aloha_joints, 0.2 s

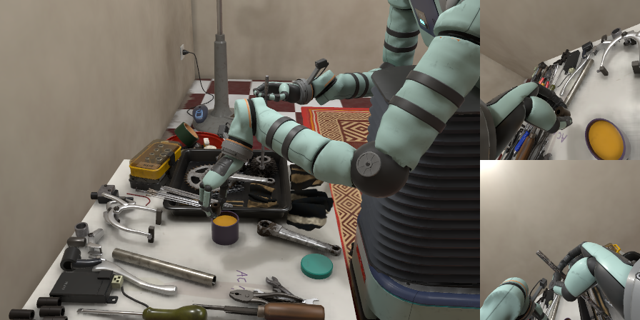R joints 17 22 -30 119 -36 -15 144, 504 -22 629, 37 93 0, 93 -37 0, 0, tips 15 30 90, 16 44 91, 5 38 53. L joints 50 26 -33 92 38 -124 137, 593 199 465, 1 -1 -100, -58 -81 0, 13, tips 13 -26 104, 18 -52 105, 4 -52 105. Torso joints 24. Camera 483 937 969, 7 -88 -46, -100 -8 0
[0.879, 0.458, -0.575, 1.607, 0.657, -2.163, 2.395, 0.16, 0.013, -0.026, 0.104, 0.018, -0.052, 0.105, 0.004, -0.052, 0.105, 0.296, 0.382, -0.529, 2.084, -0.634, -0.260, 2.509, 0.00, 0.015, 0.030, 0.090, 0.016, 0.044, 0.091, 0.005, 0.038, 0.053, 0.024]

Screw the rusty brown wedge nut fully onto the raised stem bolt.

[0.881, 0.461, -0.581, 1.613, 0.678, -2.195, 2.425, 0.00, 0.014, -0.038, 0.101, 0.018, -0.045, 0.103, 0.004, -0.046, 0.103, 0.297, 0.384, -0.530, 2.087, -0.632, -0.265, 2.509, 0.00, 0.016, 0.039, 0.086, 0.018, 0.036, 0.086, 0.005, 0.038, 0.053, 0.023]
